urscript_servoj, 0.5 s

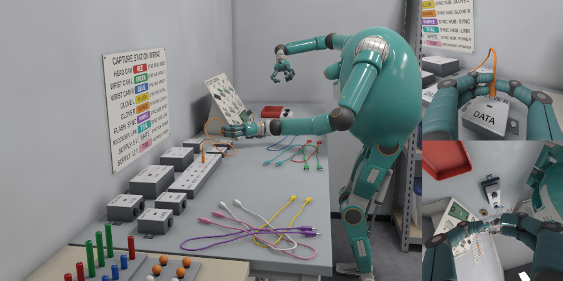R joints 60 89 -56 91 -36 78 18, 415 -308 1002, -12 74 -67, -97 7 25, 25, tips 0 -22 129, 12 20 130, -12 21 130. L joints 26 43 -35 91 -52 -53 -167, 611 378 876, 94 34 0, 34 -94 3, 3, tips 0 12 130, 12 -7 132, -12 -11 132. Torso joints 477. Base. Camera 210 2141 1275, 24 -94 -24, -97 -24 -3
servoj([1.0549, 1.5485, -0.9837, 1.5811, -0.6350, 1.3676, 0.3139]) # right
rq_move(204) # right
set_thumb([0.000, -0.022, 0.129]) # right
set_index([0.012, 0.020, 0.130]) # right
set_middle([-0.012, 0.021, 0.130]) # right
servoj([0.4523, 0.7533, -0.6030, 1.5807, -0.9149, -0.9238, -2.9159]) # left
rq_move(248) # left
set_thumb([0.000, 0.012, 0.130]) # left
set_index([0.012, -0.007, 0.132]) # left
set_middle([-0.012, -0.011, 0.132]) # left
set_torso([0.477])
set_base([0.000, 0.000, 0.0000])

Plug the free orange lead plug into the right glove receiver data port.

rq_move(203) # right
set_thumb([0.000, -0.023, 0.129]) # right
servoj([0.5783, 0.6630, -0.7037, 1.5021, -0.8448, -1.2693, -2.9687]) # left
rq_move(255) # left
set_thumb([0.000, -0.004, 0.119]) # left
set_index([0.012, 0.008, 0.122]) # left
set_middle([-0.012, 0.003, 0.123]) # left
